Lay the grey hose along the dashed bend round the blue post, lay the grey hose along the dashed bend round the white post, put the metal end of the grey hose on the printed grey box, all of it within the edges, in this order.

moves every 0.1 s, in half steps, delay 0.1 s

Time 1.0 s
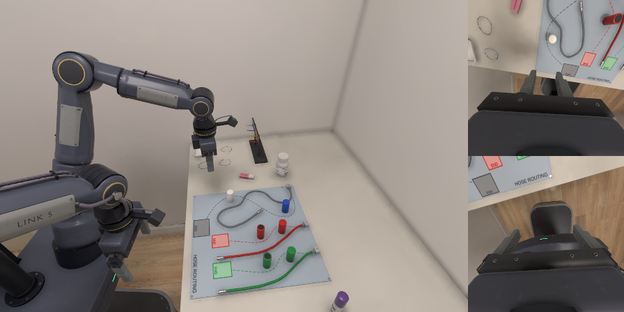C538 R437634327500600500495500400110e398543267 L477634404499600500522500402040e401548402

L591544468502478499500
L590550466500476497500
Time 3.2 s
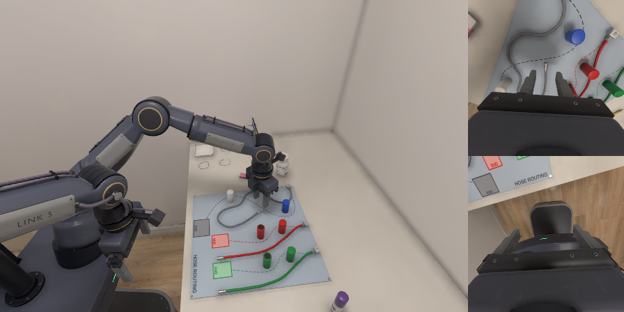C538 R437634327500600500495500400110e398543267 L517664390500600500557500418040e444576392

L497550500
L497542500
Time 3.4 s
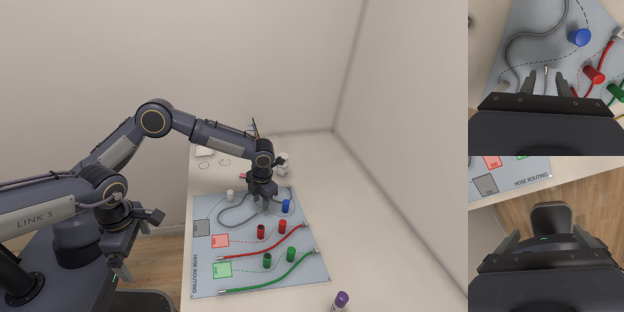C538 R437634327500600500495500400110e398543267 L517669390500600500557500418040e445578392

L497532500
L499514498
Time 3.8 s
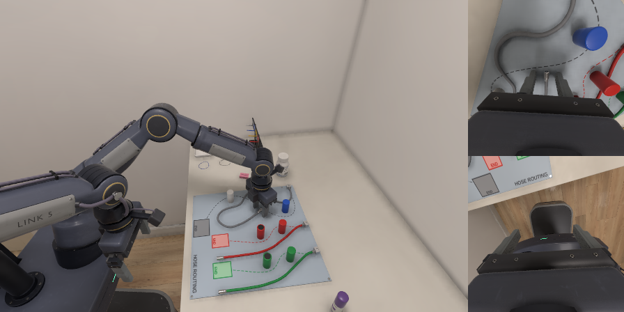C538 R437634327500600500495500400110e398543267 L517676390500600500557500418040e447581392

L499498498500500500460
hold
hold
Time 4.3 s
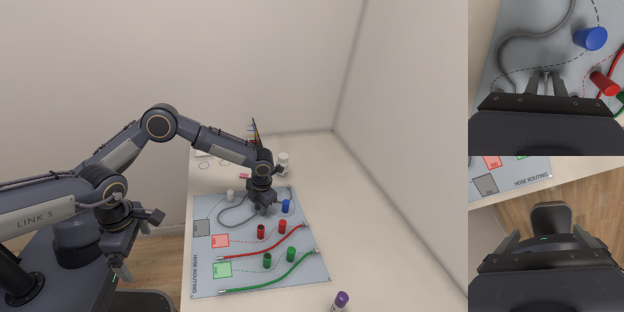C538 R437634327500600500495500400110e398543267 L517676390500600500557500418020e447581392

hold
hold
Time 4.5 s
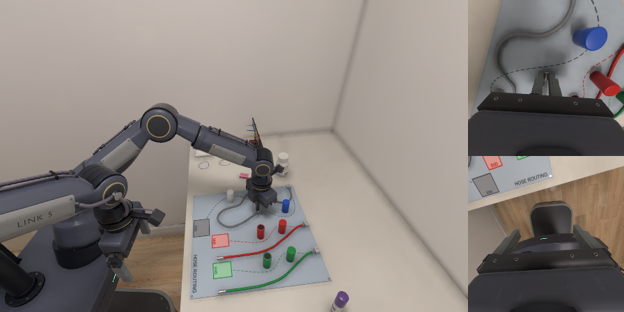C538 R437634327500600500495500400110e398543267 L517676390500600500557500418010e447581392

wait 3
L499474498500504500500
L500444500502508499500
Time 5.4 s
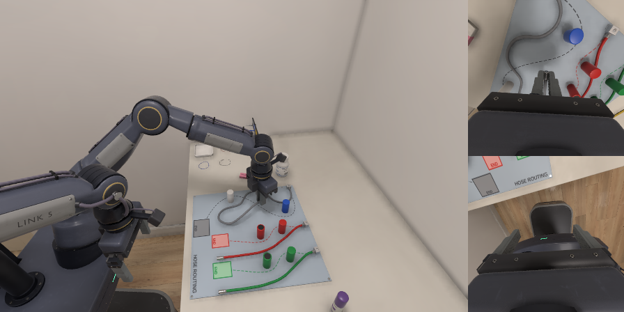C538 R437634327500600500495500400110e398543267 L517661390503600501550499413010e442574392

L506376500506520473500
L508380501509520474500e443450508
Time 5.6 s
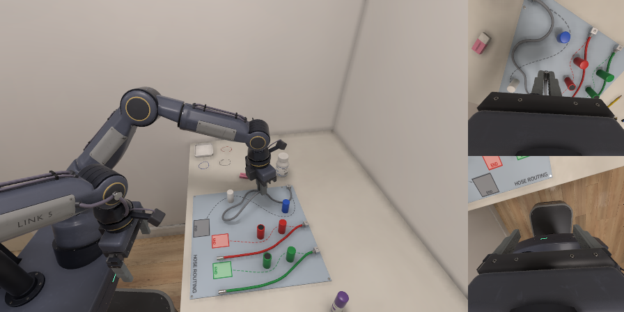C538 R437634327500600500495500400110e398543267 L518648391511599501543496410010e436567393

L511378498509520471500e444456506
L513380497511518470500e447462504
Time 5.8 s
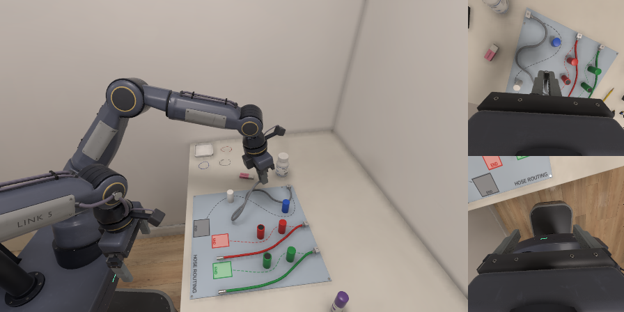C538 R437634327500600500495500400110e398543267 L519633391524597503534495406010e427559394

L513376494512518471500
L513376491512520471500
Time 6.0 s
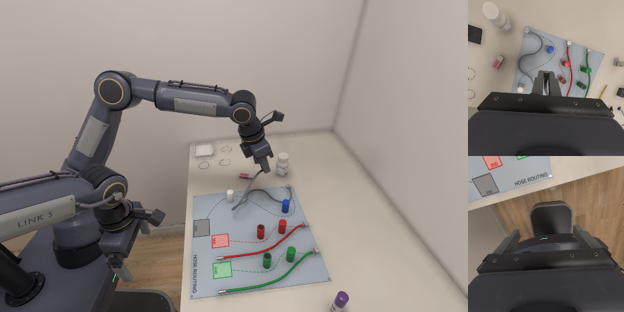C538 R437634327500600500495500400110e398543267 L521623391532595504529495404010e424557394

L518376487512520471500
L519378486513520470500
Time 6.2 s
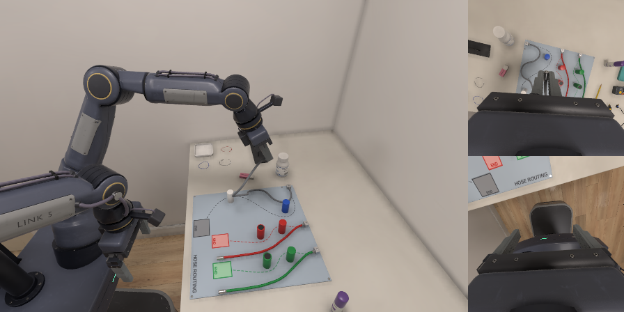C538 R437634327500600500495500400110e398543267 L522611390542591506522496402010e419554394

L522380483515520471500
L525380480515520471500
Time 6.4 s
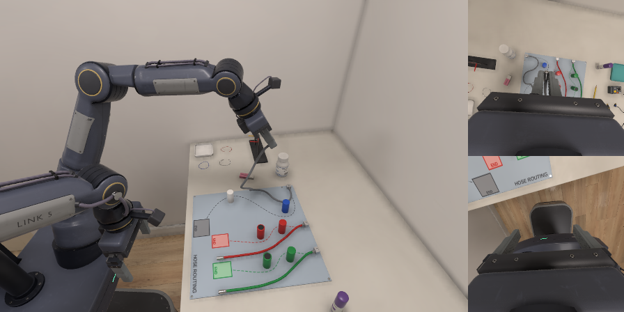C538 R437634327500600500495500400110e398543267 L525598388552585506514499401010e416552394

L532382472515518471500
L536384466515518468500
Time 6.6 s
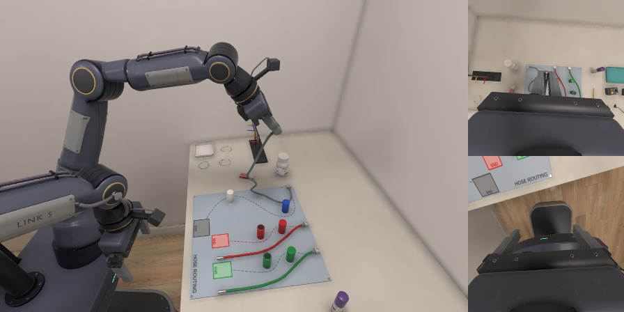C538 R437634327500600500495500400110e398543267 L528582386563578506505504400010e415551392

L543390457515520468500
L549394452515520468500
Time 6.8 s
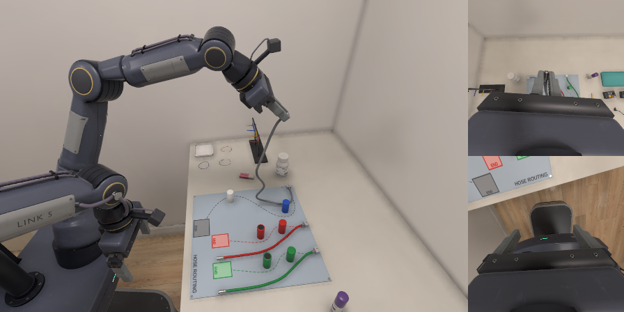C538 R437634327500600500495500400110e398543267 L531573383569572506501508400010e415551391

L556406443515520468500
L561418433515522468500
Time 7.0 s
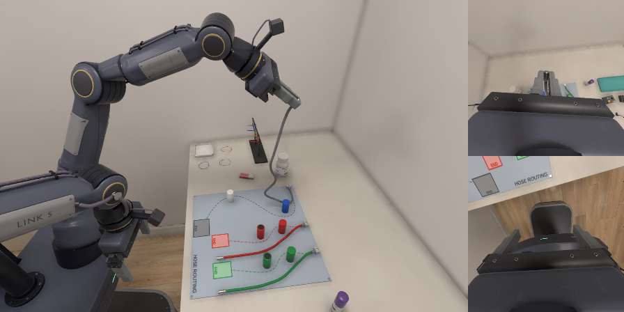C538 R437634327500600500495500400110e398543267 L537562378577564504494513401010e418552388

L570436423515524468500
L572460418515522468500
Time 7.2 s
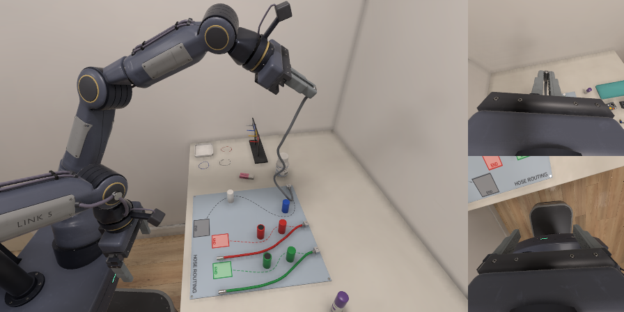C538 R437634327500600500495500400110e398543267 L543554372584555501488519403010e423554384

L574492414518522471500
L570518413519522476500
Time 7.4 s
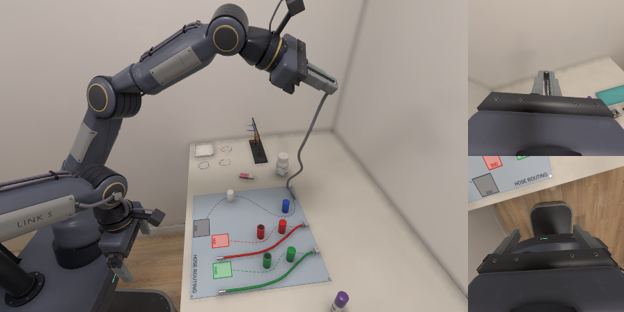C538 R437634327500600500495500400110e398543267 L551549363589545496483526405010e430558379

R497500500 L564550418520520483500
L554570429519518491500
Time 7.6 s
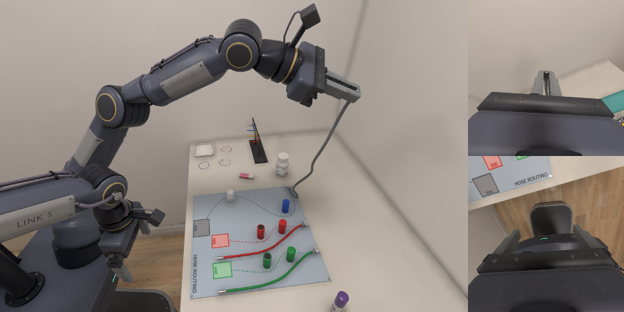C538 R437634327500600500495500400110e398543267 L558551354592538492478534409010e435562375

L544588438520516499500
L533596450520514504500
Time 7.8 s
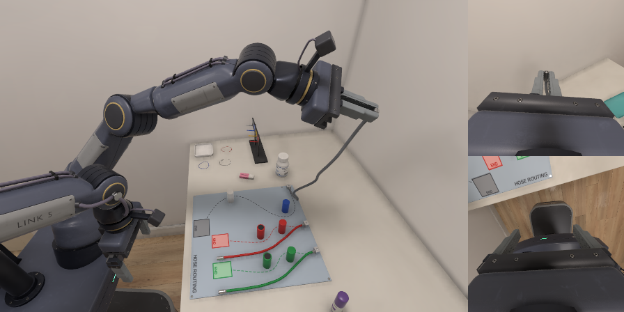C538 R437634327500600500495500400110e398543267 L564558347593535488473541413010e439566372

L522588462517512504500
L513566475511508504500
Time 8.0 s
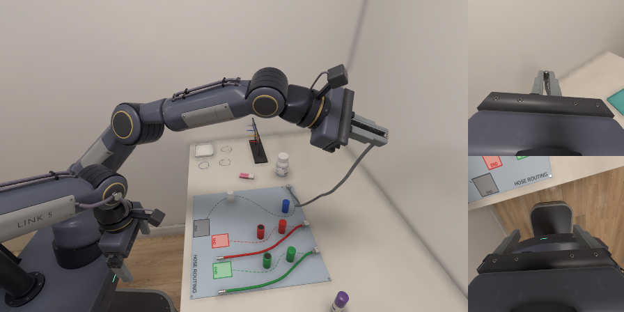C538 R437634327500600500495500400110e398543267 L568568341592537486468547418010e442569370

L504538486505504503500
hold
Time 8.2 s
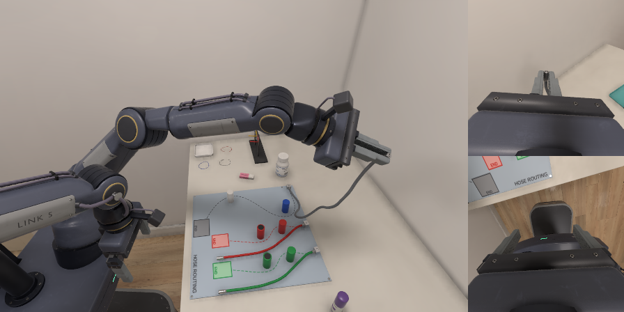C538 R437634327500600500495500400110e398543267 L570577338591539485465551421010e444572369

L497498500
hold
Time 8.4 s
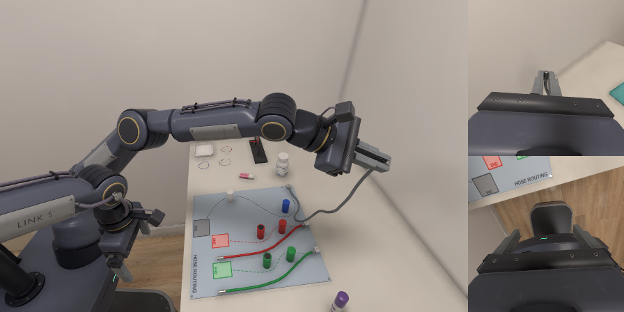C538 R437634327500600500495500400110e398543267 L571578337590540485464551421010e444572369

hold
hold
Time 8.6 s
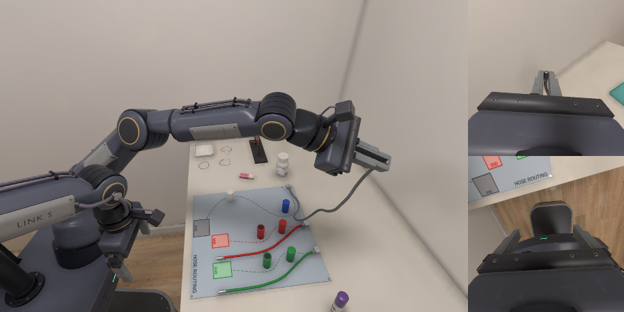C538 R437634327500600500495500400110e398543267 L571578337590540485464550421010e444572369

hold
L488490526510500502500
L479482555518500505500
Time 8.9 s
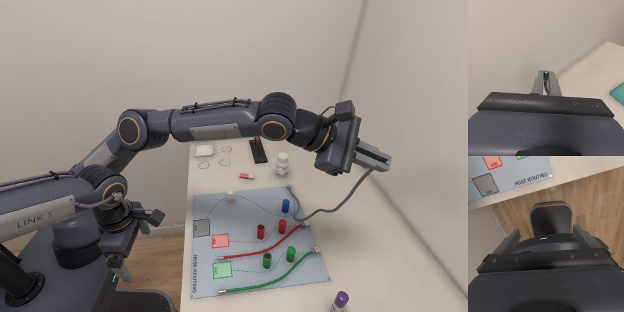C538 R437634327500600500495500400110e398543267 L571578338590540485464551422010e444572369

L469476586525500507500
L462482597530502513500
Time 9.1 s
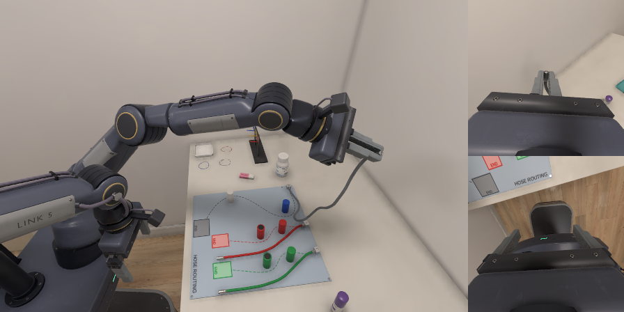C538 R437634327500600500495500400110e398543267 L568576345589543488463556426010e443570371

L457490599533502519500
L456502592533504522500
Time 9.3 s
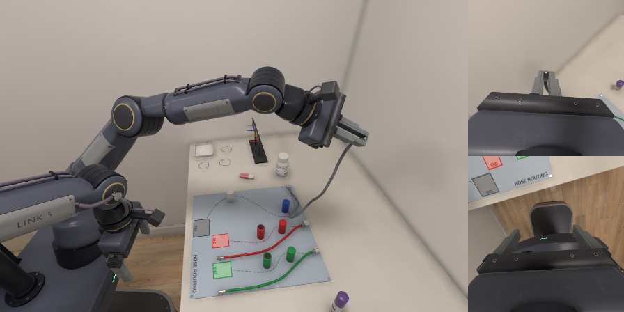C538 R436634327500600500495500400110e398543267 L565574356587549492459562433010e440567376

L450516586531506523500
L447532576528508526500
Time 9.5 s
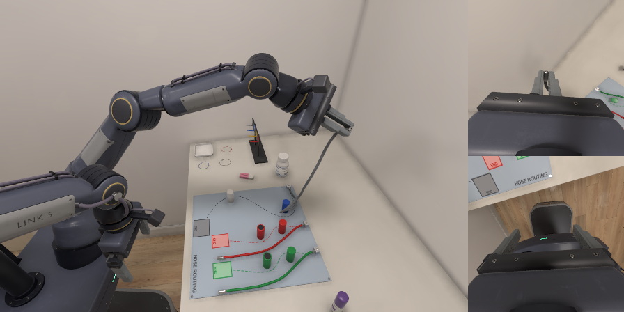C538 R437634327500600500495500400110e398543267 L559576368582558498451567444010e437564382

L442548567525510529500
L438560560524510530500e472488543
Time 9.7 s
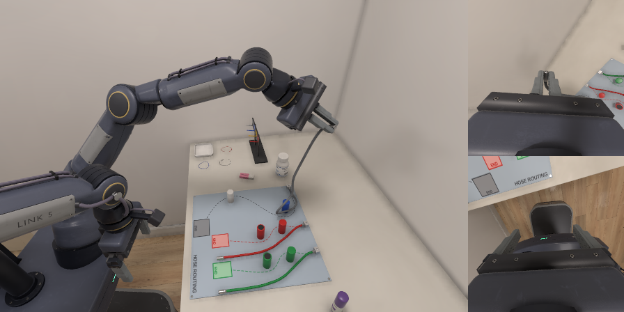C538 R437634327500600500495500400110e398543267 L555579373577563501445567450010e435563384

L430572556522512531500
L426576552519514531500
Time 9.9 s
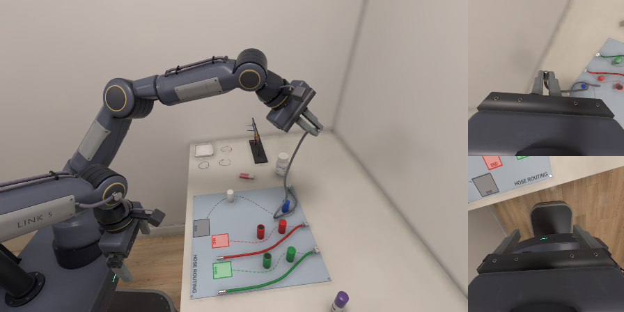C538 R437634327500600500495500400110e398543267 L548586379570571503436565458010e432562388

L422574550516514534500
L420572551516514534500
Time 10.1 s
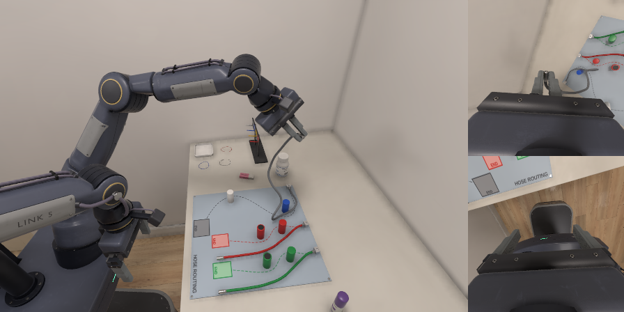C538 R437634327500600500495500400110e398543267 L541594385562578505428560465010e428560393

L417570557513514533500
L418564558511514533500
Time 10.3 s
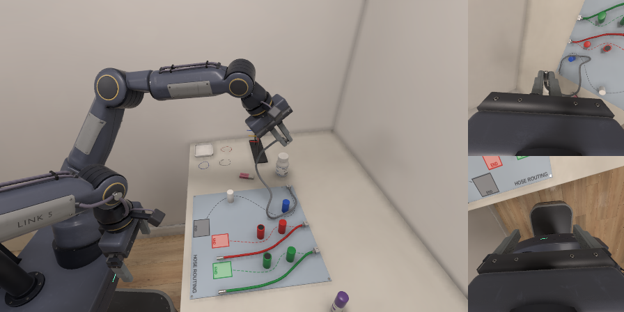C538 R437634327500600500495500400110e398543267 L532602391552585507419552473010e425558397

L415560561509514532500
L412562561508516533500
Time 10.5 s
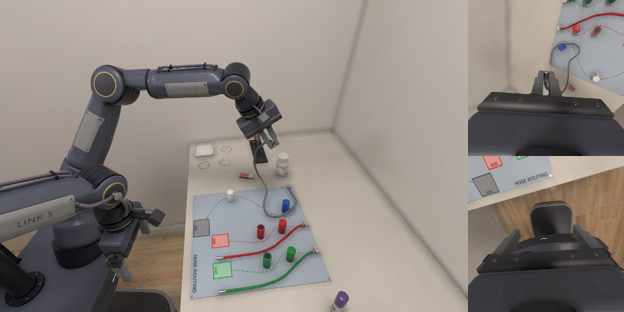C538 R437634327500600500495500400110e398543267 L522610399540591507411541480010e420557401

L411558556505518533500
L411558554502518533500
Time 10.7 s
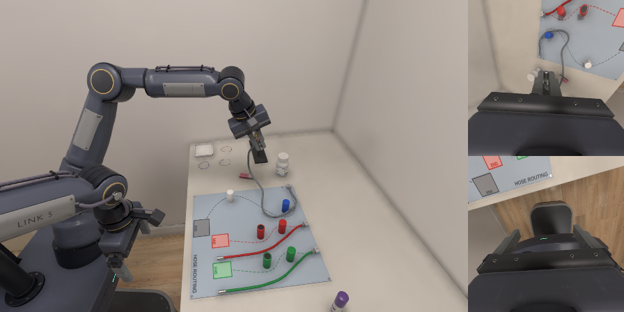C538 R437634327500600500495500400110e398543267 L515615404532594507407533485010e418557403

L409558551501518531500
L408562546498518531500
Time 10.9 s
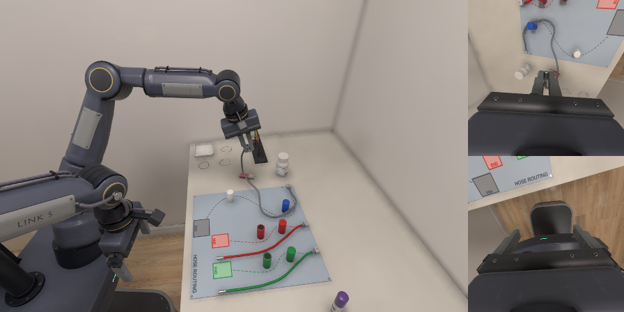C538 R437634327500600500495500400110e398543267 L506621410522597506403522492010e415557406

L407564536495518528500
L409566526494520524500
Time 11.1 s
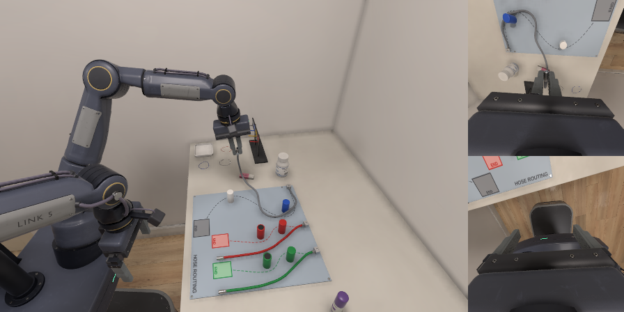C538 R437634327500600500495500400110e398543267 L494630415509600503400509500010e411556409

L410570507495520518500
L416574486496520511500
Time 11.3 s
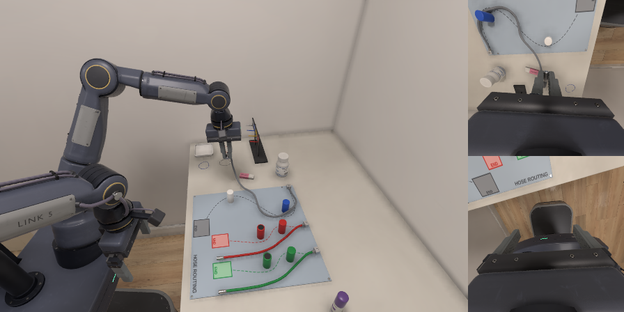C538 R437634327500600500495500400110e398543267 L487636417504600501400503506010e410556410

L428572460500518506500
L437570441500518503500
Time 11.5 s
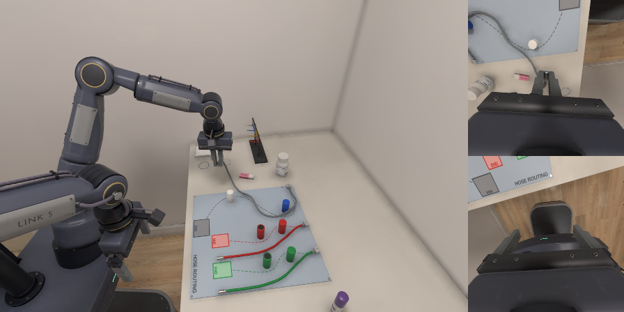C538 R437634327500600500495500400110e398543267 L478644415500600500401501513010e406555411

L450566424500514500500
L460564415500512500500
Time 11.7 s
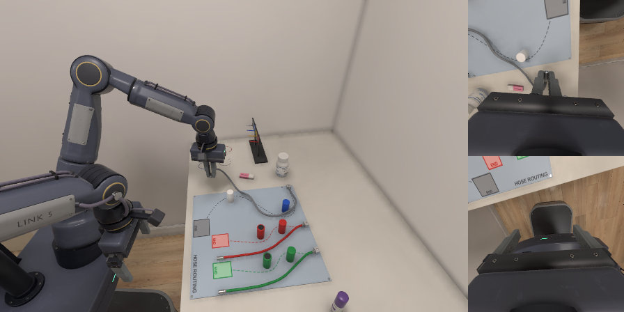C538 R437634327500600500495500400110e398543267 L471653406500600500402500520010e404553410

L468560409500510500500
L475558405500510500500
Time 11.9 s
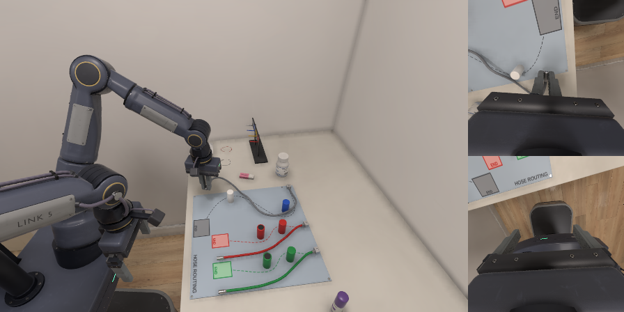C538 R437634327500600500495500400110e398543267 L469658399500600500403500523010e405553409

L480556404500508500500
L483556408499506498500
